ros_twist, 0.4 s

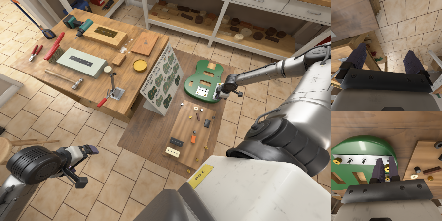R 228 -575 82, 0 0 -100, -61 79 0, 14. L 400 240 315, 0 0 -100, 0 100 0, 94. Base. Camera 201 -36 807, 26 -23 -94, -66 -75 0

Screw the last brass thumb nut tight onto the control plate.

right_twist: {linear: {x: -0.002, y: -0.003, z: -0.016}, angular: {x: 0.00, y: 0.00, z: 0.00}}
right_gripper: {position: 0.000}
left_twist: {linear: {x: 0.000, y: 0.000, z: 0.000}, angular: {x: 0.00, y: 0.00, z: 0.00}}
left_gripper: {position: 0.094}
cmd_vel: {linear: {x: 0.000, y: 0.000}, angular: {z: 0.000}}
